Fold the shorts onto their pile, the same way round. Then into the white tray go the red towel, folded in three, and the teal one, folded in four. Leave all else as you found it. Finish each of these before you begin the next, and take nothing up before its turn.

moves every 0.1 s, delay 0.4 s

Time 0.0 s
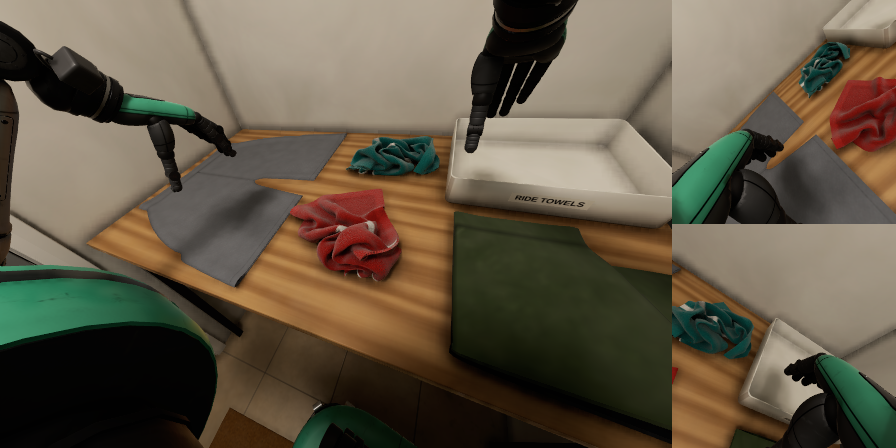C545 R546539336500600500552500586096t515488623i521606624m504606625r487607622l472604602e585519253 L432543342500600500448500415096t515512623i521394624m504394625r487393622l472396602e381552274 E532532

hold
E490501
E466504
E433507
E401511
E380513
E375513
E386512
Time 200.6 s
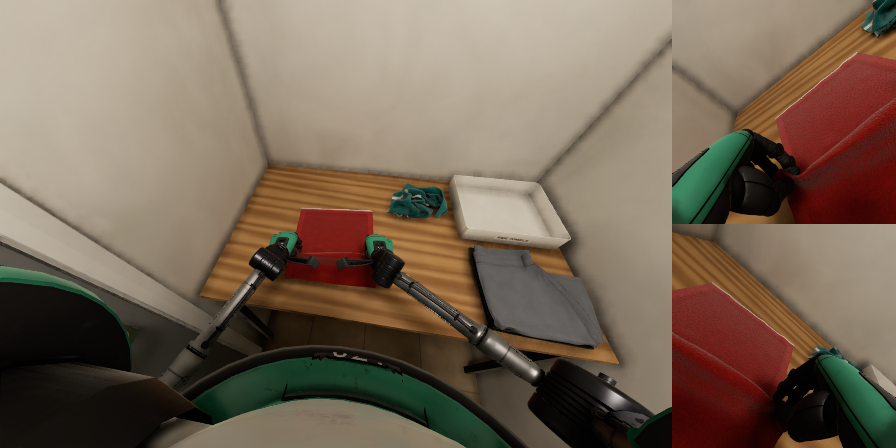C552 R525657342501599516506484599000t516547621i522559626m503556625r487551621l472553609e578594243 L465657345500599515494515401000t517452621i529442626m503443625r487448621l473446609e423600234 E509552

R501513505 L500512505
R500511503 L500511504
R501508502 L500509502
R500506501 L500506501
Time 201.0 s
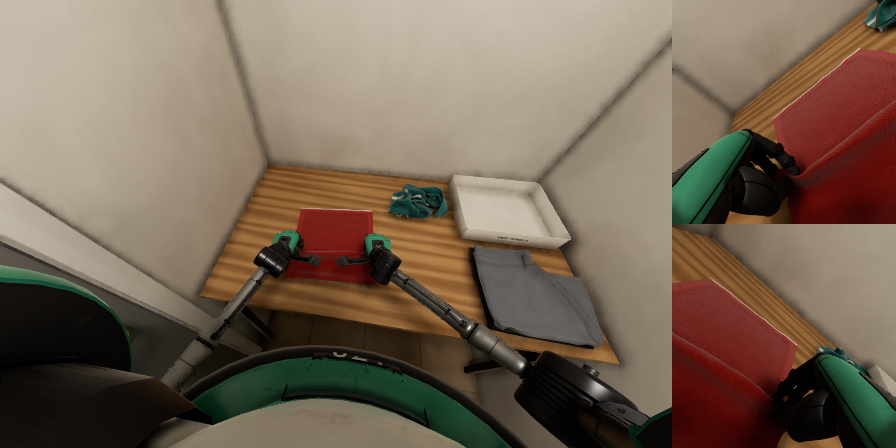C552 R525662346501599516506484598000t516547621i522559626m503556625r487551621l472553609e575595245 L465662350501599517494517402000t517452621i529442626m503443625r487448621l473446609e425601238 E509552

hold
hold
hold
hold
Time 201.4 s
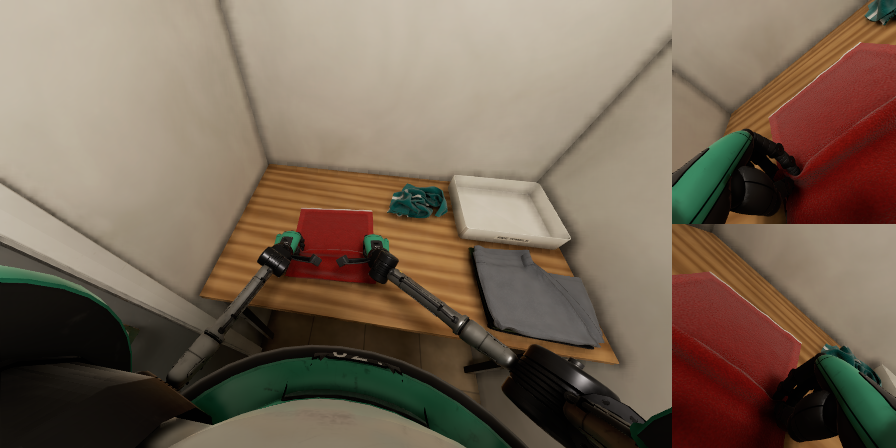C552 R525667349501599516506484598000t516547621i522559626m503556625r487551621l472553609e572595247 L465666352501599517494517402000t517452621i529442626m503443625r487448621l473446609e427601241 E509552

hold
R501501499
R501501500 L500502499
R500501502501499500500 L500502500
R501502502 L500502501
R501502503 L500501501
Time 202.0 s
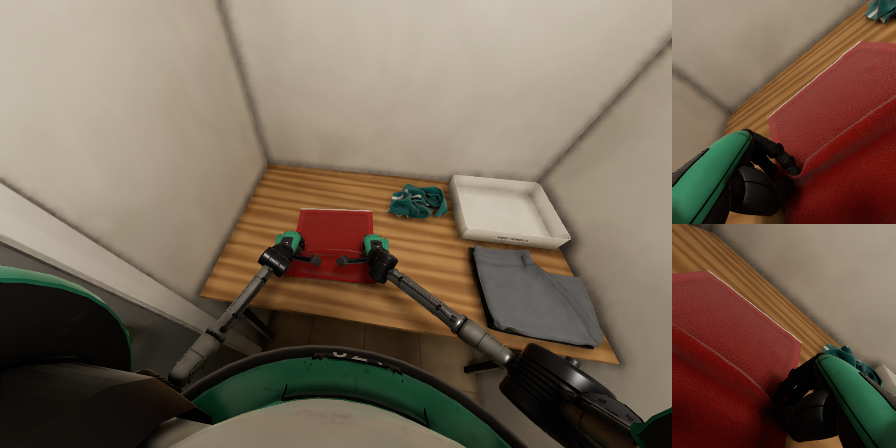C552 R525667349501599516506483598000t516547621i522559626m503556625r487551621l472553609e571595248 L465667353501599517494517402000t517452621i529442626m503443625r487448621l473446609e428602241 E509552

R501501504500499500500 L500501501
R501501504 L500501502
R501501504 L500502502
R500501504500499500500 L500502501500499500500
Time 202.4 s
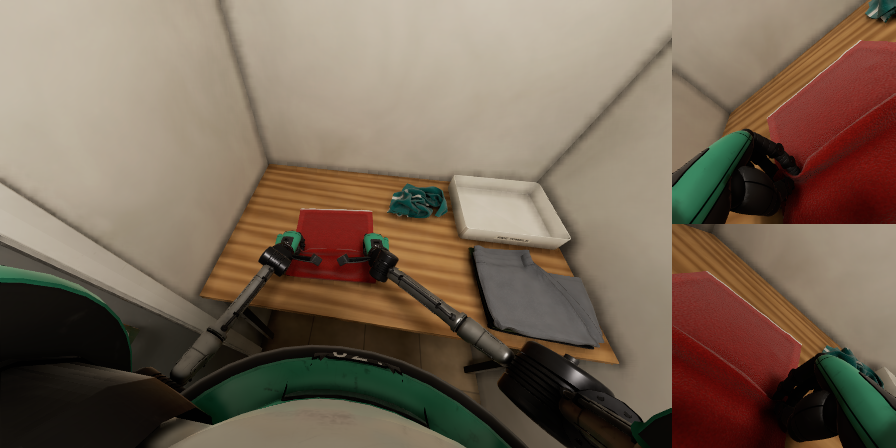C552 R525668351501598517505483598000t516547621i522559626m503556625r487551621l472553609e571595248 L465668354501599517494517402000t517452621i529442626m503443625r487448621l473446609e428602242 E509552

R500501503 L500501500
R500501502 L500501500
L499501500
R501500499
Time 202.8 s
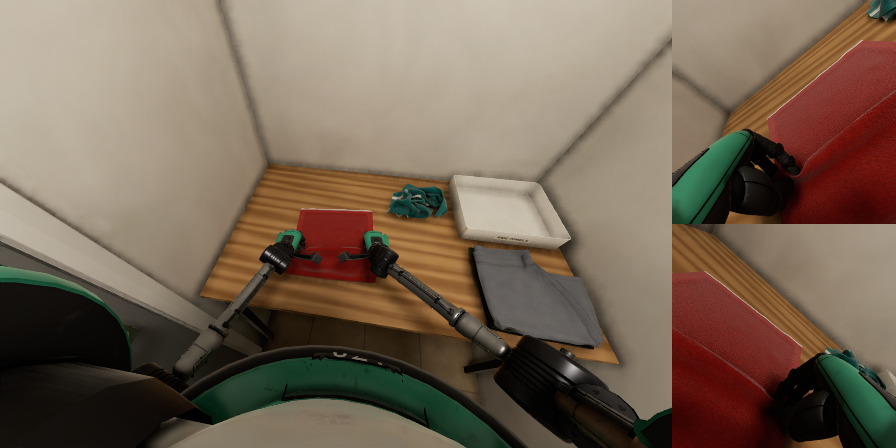C552 R526668354500598517504483598000t516547621i522559626m503556625r487551621l472553609e570594250 L465668355501599517494517402000t517452621i529442626m503443625r487448621l473446609e428602243 E509552

hold
hold
hold
R500501498t504526485i497479491m501492496r500502501l500502500 Lt503474485i490518492m501508496r500498500l499498500
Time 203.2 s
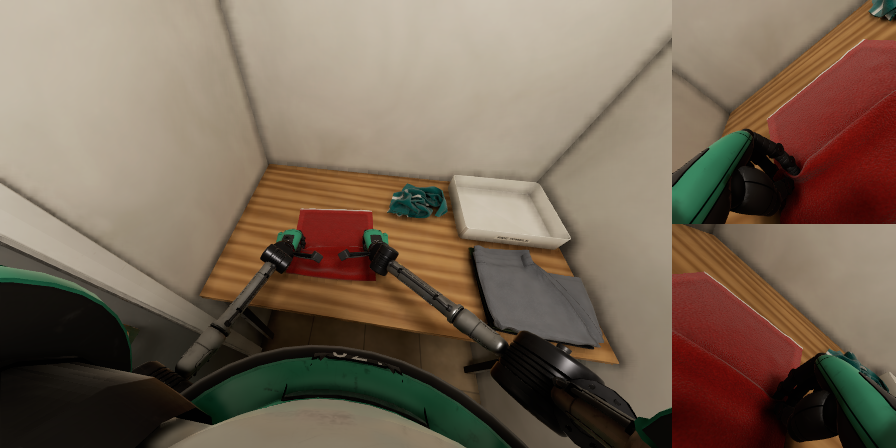C552 R526668355500598517503483598000t516547621i522559626m503556625r487551621l472553609e569594252 L465668356501599517495517402000t517452621i529442626m503443625r487448621l473446609e429602244 E509552

Rt501506496i498493496m501503498r500510501l498510501 Lt500495496i492507496m501498499r500490501l499491501
Rt500481503i500510499m501514500r500518501l500520501 Lt499521503i496492499m501486501r500480501l499481501
Rt500471503i501514499m501514500r500520500l500519500 Lt500530504i498486499m501484501r501484500l500482500
Rt500469503i500516500m501516501l501510500 Lt500532503i497485499m501485500l501490499
Rt500485501i500508501m500509501r500507499l501507499 Lt500524500i498491500m500493500r500493499l501494499
Rt500496500i500502500m500504500 Lt500517499m500498500
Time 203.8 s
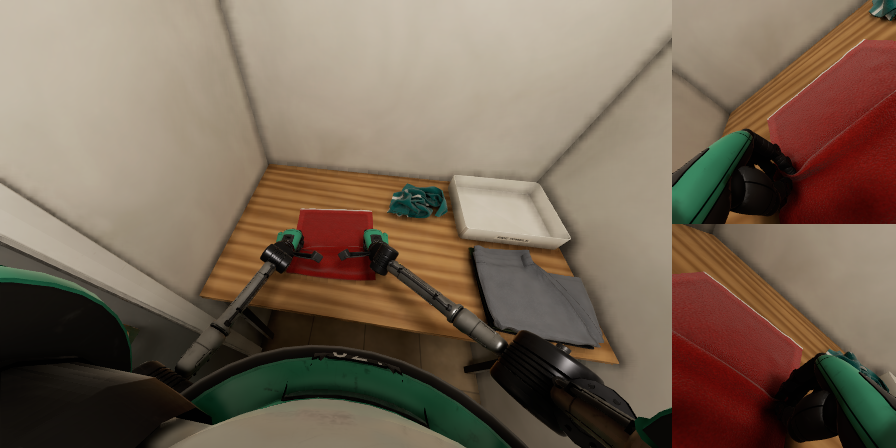C552 R526668355500598517503483598000t515547621i520561626m503556625r487555622l471556610e569594252 L465668356501599517495517402000t515451621i523439626m503442624r487445622l472442609e429602244 E509552

Ri500499500 Li500501501
Rt500501500
Lt500503501
Lt500500501
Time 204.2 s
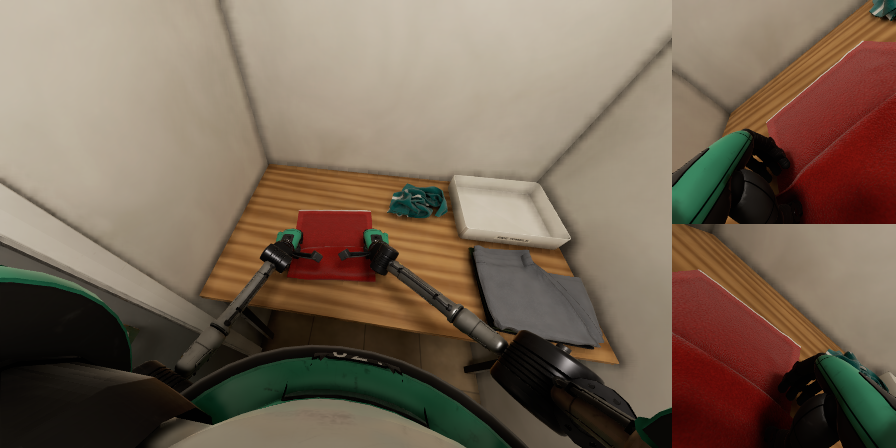C552 R526668355500598517503483598043t515517624i521576625m504575625r487574622l472575610e569594252 L465668356501599517495517402043t515482624i521424625m504424625r488428622l472425609e429602244 E509552

Lt501499501
Lt501498501
Lt500497501
Lt500496501
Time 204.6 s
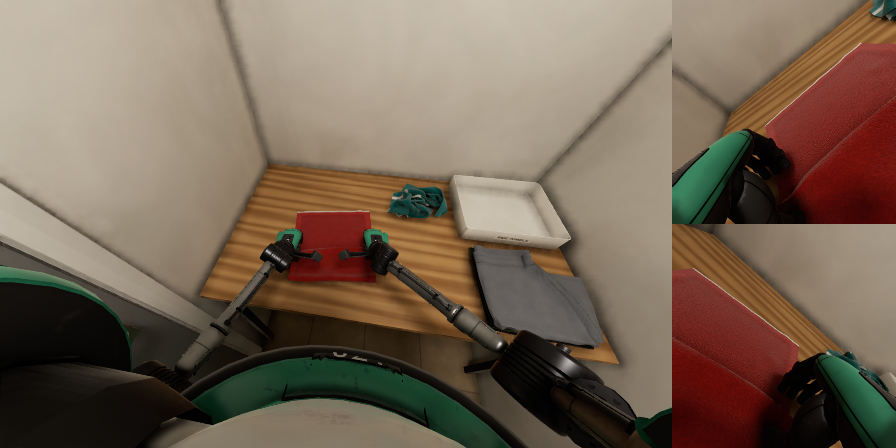C552 R526668355500598517503483598042t515518624i521575625m504575625r487575621l472578609e569594252 L465668356501599517495517402050t515490623i521425626m504424625r487424621l473423609e429602244 E509552

Lt500495500
Lt500495500
Lt500495500
Lt501495500
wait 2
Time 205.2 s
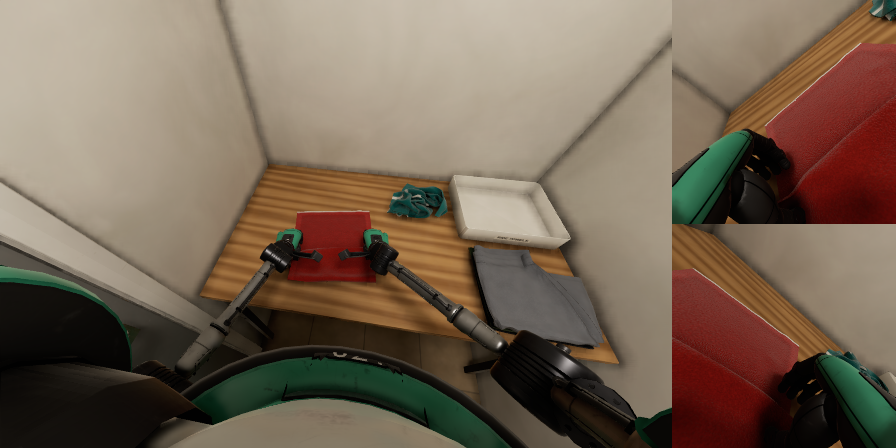C552 R526668355500598517503483598042t515518624i521575625m504575625r487575621l472578609e569594252 L465668356501599517495517402046t515486625i521425626m504424625r487424621l473423609e429602244 E509552

hold
hold
R500497498m500501500r500501500 L500499499t500499500i500499500r500499500l500499500
R500494499t500498500i500502500m500502500r500502500l500502500 L500495499500500499500t500501500i500498500m500499501r500498500l500498500
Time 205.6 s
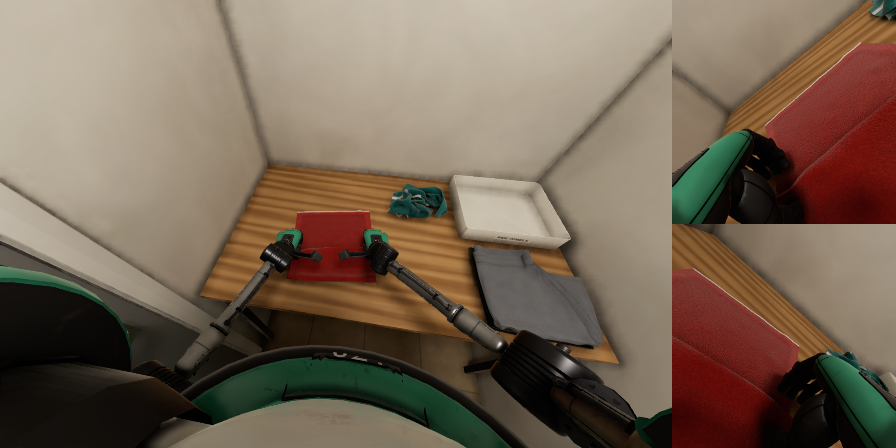C552 R526668355500598517503483598042t515518624i521575625m504575625r487575621l472578609e569594252 L465668356501599517495517402041t515481625i521425626m504424625r487424621l473423609e429602244 E509552

R500490500499499500500 L500491501499500499500
R499487502498499500500r500502500 L500488503498500500500t500502500m500499500
R500486503497500499500 L501486505t500502500l500499500
R499486505497500500500 L501486506498500500500
R500486507498500500500 L500487507
R500487508498500500500e492487525 L500487510498500500500
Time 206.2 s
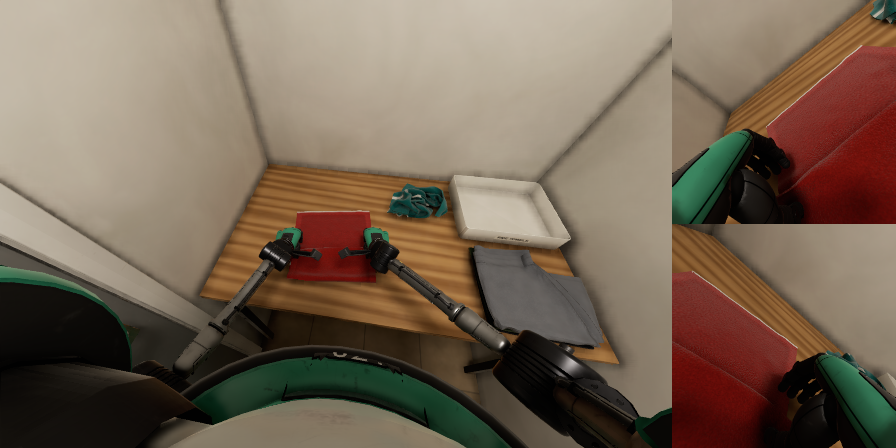C552 R526665356500599517503483599045t515517624i521577625m504577625r487577621l472579609e570593252 L465666356501599516495516401043t515481625i521424626m504424626r487423621l473421609e428601244 E509552

R500488510498500500500 L501488512t500501500
R501489513498500500500 L501489514499500500500
R500490514 L501490516499500500500
R500490515499500500500 L501491517498500500500
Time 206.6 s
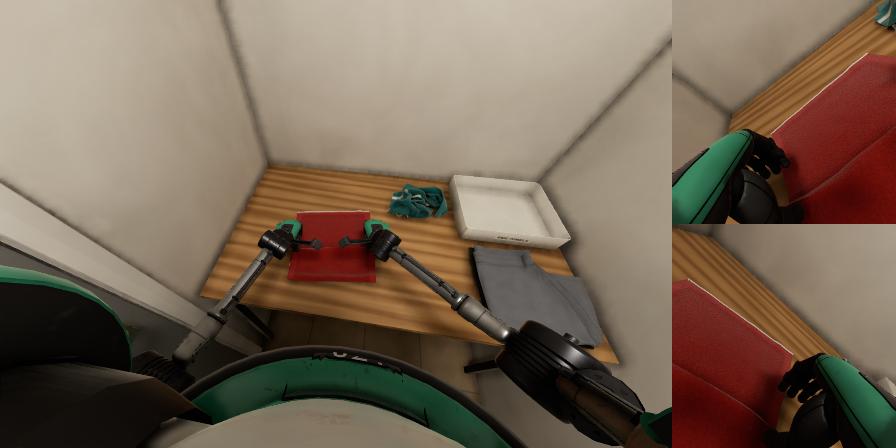C552 R526659359501599513503487599046t515517624i521577625m504577625r487578621l472580609e571591255 L465660359501599513495513401045t515483625i521423626m504423625r487423621l472420609e427601248 E509552

R501493514 L501493517
R500495513499499500500 L501495515
R501496510 L501497511500500500500
R500497506 L500498507
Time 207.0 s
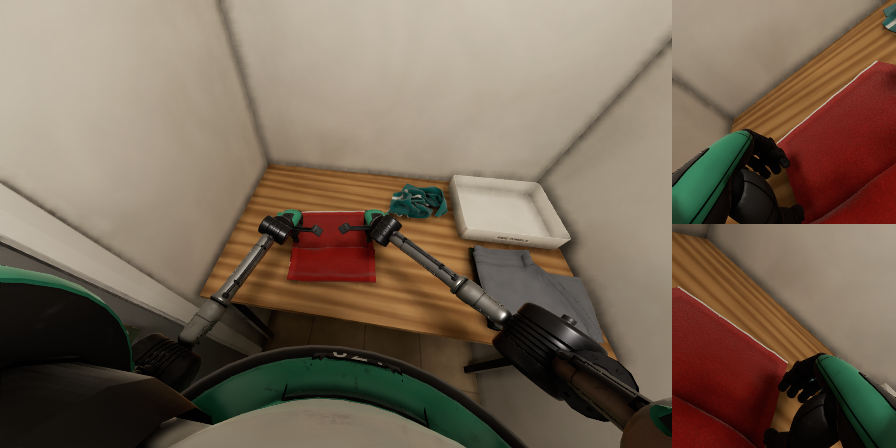C552 R526654365500599511503489599046t515517624i521577625m504577625r487578621l472580609e570588261 L466655366501599511495511401045t515484625i521423626m504423625r487423621l472420609e428600254 E509552

L499499503
R500500498
hold
hold
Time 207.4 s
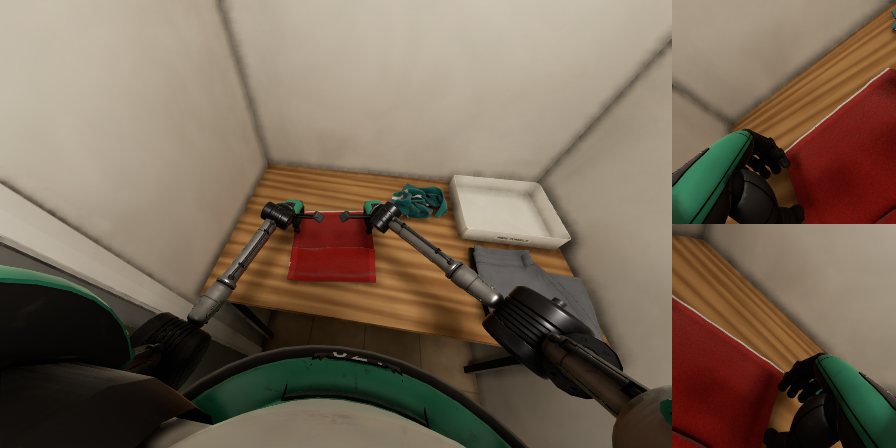C552 R526652371500600509502491600046t515517624i521577625m504577625r487578621l472580609e567585266 L467652373501600509495509401045t515484625i521423626m504423625r487423621l472420609e430598261 E509552

hold
R499501496 L501502497
R498503495501499500500 L502504496501501500500
R497505494502497500500 L502506494502503500500
R496506493503496500500 L502507493502503500500
